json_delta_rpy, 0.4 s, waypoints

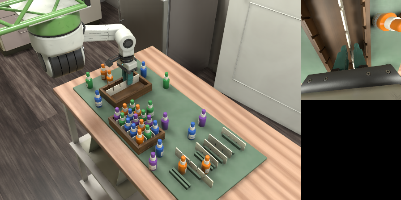R 702 227 62, 0 0 -100, -4 100 0, 18. Base. Camera 63 -747 992, 46 58 -67, 78 -62 0

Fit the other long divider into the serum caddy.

{"arm": {"position": {"x": 0.0, "y": -1.0, "z": 14.2}, "rotation": {"roll": -0.1, "pitch": -0.1, "yaw": 0.0}}, "base": {"forward": -0.1, "left": 0.1, "turn_left": 0.0}}
